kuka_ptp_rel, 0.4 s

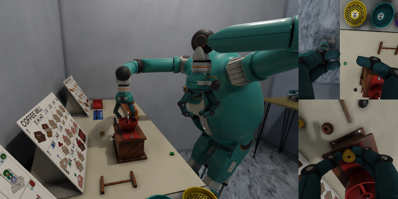R joints 102 39 -75 88 89 -86 -88, 508 -34 126, -2 1 -100, -93 37 3, 20, tips 0 -20 145, 12 15 146, -12 19 147. L joints 93 112 -61 135 -69 86 48, 327 341 253, 0 0 -100, 100 1 0, 28, tips 0 23 129, 12 -22 130, -12 -22 130. Torso joints 429. Base. Camera 631 816 442, -28 -93 -24, -96 28 2

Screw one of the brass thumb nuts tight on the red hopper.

R: PTP_REL {A1 -0.01, A2 0.07, A3 0.01, A4 0.10, A5 0.00, A6 0.01, A7 0.02}
R: GRIP(43.7)
R: SET_thumb({thumb_x 0.0, thumb_y -10.3, thumb_z 0.2})
R: SET_index({index_x 0.0, index_y 14.8, index_z 0.3})
R: SET_middle({middle_x 0.0, middle_y 9.3, middle_z 0.1})
L: PTP_REL {A1 0.04, A2 -0.02, A3 0.05, A4 0.06, A5 0.02, A6 0.04, A7 0.10}
L: GRIP(28.4)
